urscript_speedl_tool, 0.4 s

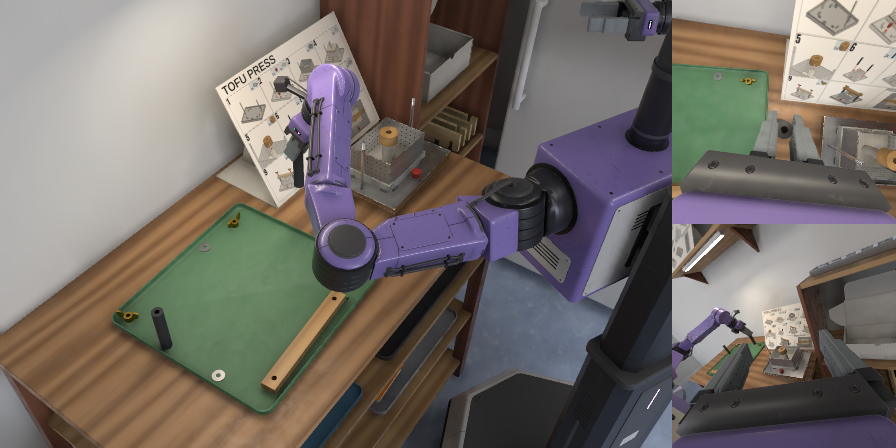R 530 677 1308, -99 7 15, 16 18 97, 94. L -78 854 1088, -36 89 29, 64 1 77, 21. Base. Camera 1055, 0 70 71, 100 0 0

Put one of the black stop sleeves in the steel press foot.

speedl(in_tool([0.000, 0.000, 0.000, 0.00, 0.00, 0.00]), a=5) # right
rq_move(0) # right
speedl(in_tool([0.014, 0.235, -0.056, -0.13, -0.01, 0.23]), a=5) # left
rq_move(255) # left
set_base([0.000, 0.000, 0.000])
